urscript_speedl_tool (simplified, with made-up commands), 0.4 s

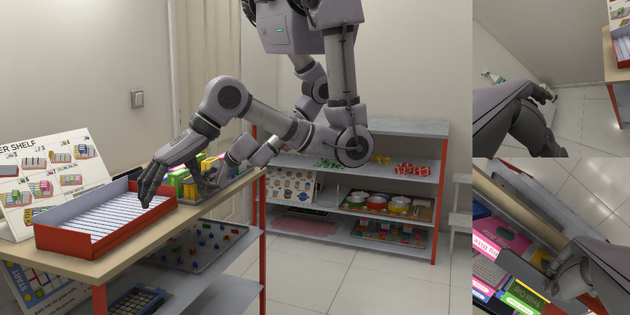R -123 469 1562, -89 17 43, 16 98 -7, 0, tips 15 39 124, 21 53 125, 5 53 125, -12 41 58, -27 38 54. L -126 289 839, 0 100 0, 97 0 25, 96, tips 15 12 123, 26 -105 124, 5 -106 125, -16 -106 122, -40 -102 103. Base. Camera 558, 0 25 97, 100 1 0

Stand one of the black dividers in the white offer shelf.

right: speedl(in_tool([0.000, -0.049, -0.008, 0.00, 0.00, 0.00]), a=5)
right: rq_move(255)
right: set_thumb([0.000, 0.000, 0.000])
right: set_index([0.000, 0.000, 0.000])
right: set_middle([0.000, 0.000, 0.000])
right: set_ring([0.000, 0.002, -0.001])
right: set_little([0.000, 0.002, -0.004])
left: speedl(in_tool([0.000, 0.000, 0.000, 0.00, 0.00, 0.00]), a=5)
left: rq_move(0)
left: set_thumb([0.000, 0.000, 0.000])
left: set_index([0.000, 0.000, 0.000])
left: set_middle([0.000, 0.000, 0.000])
left: set_ring([0.000, 0.000, 0.000])
left: set_little([0.000, 0.000, 0.000])
set_base([0.000, 0.000, 0.000])
